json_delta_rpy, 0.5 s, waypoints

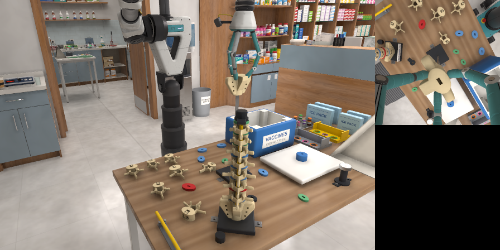R 601 -73 401, -2 -3 -100, -40 91 -1, 38, tips 0 -25 199, 23 13 200, -21 13 199. Base. Camera 1234 -706 566, -78 51 -36, 56 83 -3

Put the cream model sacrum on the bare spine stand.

{"arm": {"position": {"x": 0.5, "y": -0.7, "z": -90.5}, "rotation": {"roll": -0.8, "pitch": -8.7, "yaw": 0.0}, "grip": 0.13, "thumb": {"thumb_x": 0.0, "thumb_y": 7.1, "thumb_z": -1.7}, "index": {"index_x": -10.8, "index_y": -5.7, "index_z": -2.8}, "middle": {"middle_x": 9.0, "middle_y": -3.0, "middle_z": -2.0}}, "base": {"forward": -0.1, "left": 0.0, "turn_left": 0.0}}
